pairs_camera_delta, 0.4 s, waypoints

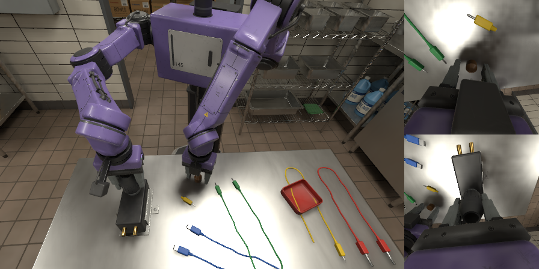R -190 125 511, -5 68 73, -99 6 -12, 46. L -13 141 653, -5 68 73, -95 -27 19, 52. Base. Camera 595, 5 -68 -73

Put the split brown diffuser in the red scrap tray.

R: position x=-1 y=+11 z=+15 rotation rx=-0.1 ry=+0.0 rz=+0.0 grip=-10 | L: position x=-1 y=+1 z=+1 rotation rx=+0.0 ry=+0.0 rz=+0.2 grip=-40 | base forward=+0 left=+0 turn_left=+0.0
